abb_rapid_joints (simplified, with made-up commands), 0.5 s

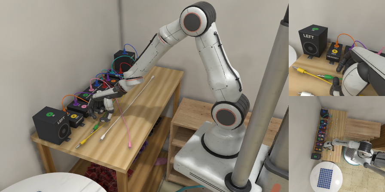R joints -4 23 121 -75 -26 100, 623 177 869, -5 41 -91, 99 15 2, 8, tips 24 45 154, 25 88 157, 9 62 105, -14 57 94, -30 55 85. Torso joints 503. Base. Camera -112 773 1620, 50 -67 -55, -80 -60 1
MoveAbsJ [-4.0,22.8,121.1,-75.5,-26.3,99.8], v10, fine, tool0;
g_MoveTo 8.3;
Set_thumb [24.2,45.4,154.5];
Set_index [24.8,87.9,156.8];
Set_middle [8.9,62.0,105.2];
Set_ring [-14.1,56.8,93.7];
Set_little [-30.1,55.1,85.0];
Set_torso [502.9];
Set_base [0.0,0.0,0.0];

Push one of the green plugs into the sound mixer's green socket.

MoveAbsJ [-7.0,23.9,120.8,-72.5,-25.3,97.3], v60, fine, tool0;
g_MoveTo 7.9;
Set_thumb [24.2,45.5,154.5];
Set_index [24.7,86.9,156.4];
Set_middle [8.7,62.3,105.6];
Set_ring [-14.2,56.7,93.7];
Set_little [-29.6,55.2,85.0];
